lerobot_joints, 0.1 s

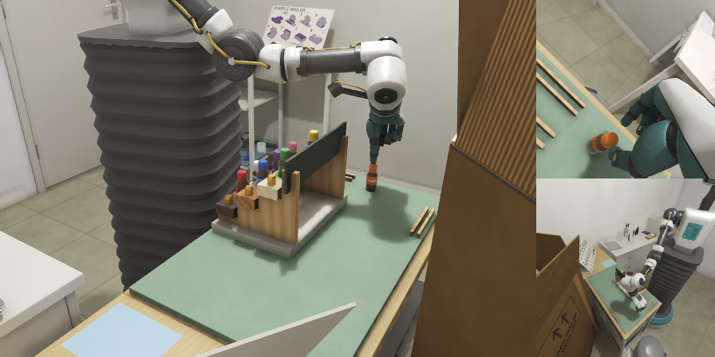R joints 38 -5 59 33 -93 -82, 536 -81 104, 0 0 -100, 4 100 0, 16, tips 15 25 124, 15 69 126, 6 43 74, -10 41 66, -22 40 59. Torso joints 450. Base. Camera 586 -1083 513, -27 86 -43, 96 29 0
{"j1.pos": 37.7, "j2.pos": -5.2, "j3.pos": 59.2, "j4.pos": 32.7, "j5.pos": -92.7, "j6.pos": -82.1, "grip.pos": 17, "thumb_x.pos": 14.8, "thumb_y.pos": 25.2, "thumb_z.pos": 124.1, "index_x.pos": 14.9, "index_y.pos": 68.9, "index_z.pos": 125.5, "middle_x.pos": 5.9, "middle_y.pos": 43.2, "middle_z.pos": 74.0, "ring_x.pos": -9.6, "ring_y.pos": 40.5, "ring_z.pos": 66.1, "little_x.pos": -21.7, "little_y.pos": 39.6, "little_z.pos": 59.4, "t1.pos": 450.1, "forward.pos": 0.0, "left.pos": 0.0, "turn_left.pos": 0.0}

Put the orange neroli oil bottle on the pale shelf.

{"j1.pos": 37.8, "j2.pos": -5.1, "j3.pos": 57.8, "j4.pos": 32.7, "j5.pos": -91.7, "j6.pos": -82.8, "grip.pos": 16, "thumb_x.pos": 14.7, "thumb_y.pos": 25.3, "thumb_z.pos": 124.1, "index_x.pos": 14.6, "index_y.pos": 68.5, "index_z.pos": 125.5, "middle_x.pos": 5.7, "middle_y.pos": 43.4, "middle_z.pos": 74.3, "ring_x.pos": -9.6, "ring_y.pos": 40.5, "ring_z.pos": 66.2, "little_x.pos": -21.6, "little_y.pos": 39.7, "little_z.pos": 58.9, "t1.pos": 450.1, "forward.pos": 0.0, "left.pos": -0.1, "turn_left.pos": 0.0}
